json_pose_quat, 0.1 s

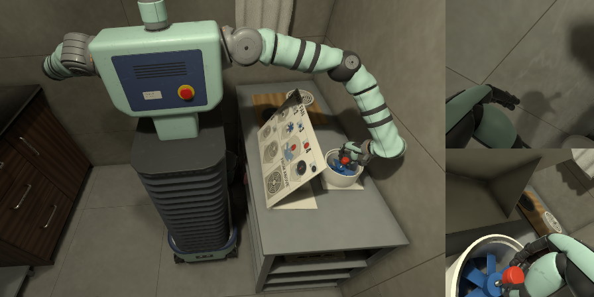R -122 -631 99, 1 1 -100, 97 24 1, 22, tips 13 20 104, 20 54 106, 5 56 105. L 412 177 271, 0 0 -100, -100 0 0, 81, tips 13 10 103, 18 -89 104, 3 -89 105. Base. Camera -646 -131 817, 67 -2 -74, -9 -100 -4
{"right": {"position": [-0.122, -0.631, 0.099], "rotation": [0.000, 0.618, 0.786, 0.005], "gripper": 0.022, "thumb": [0.013, 0.020, 0.104], "index": [0.020, 0.054, 0.106], "middle": [0.005, 0.056, 0.105]}, "left": {"position": [0.412, 0.177, 0.271], "rotation": [0.000, 0.707, -0.707, -0.002], "gripper": 0.081, "thumb": [0.013, 0.010, 0.103], "index": [0.018, -0.089, 0.104], "middle": [0.003, -0.089, 0.105]}, "base": [0.000, 0.000, 0.000]}

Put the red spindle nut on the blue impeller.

{"right": {"position": [-0.122, -0.631, 0.097], "rotation": [0.000, 0.619, 0.786, 0.001], "gripper": 0.007, "thumb": [0.013, 0.026, 0.103], "index": [0.019, 0.051, 0.105], "middle": [0.005, 0.052, 0.104]}, "left": {"position": [0.413, 0.177, 0.271], "rotation": [0.001, 0.707, -0.707, -0.003]}}
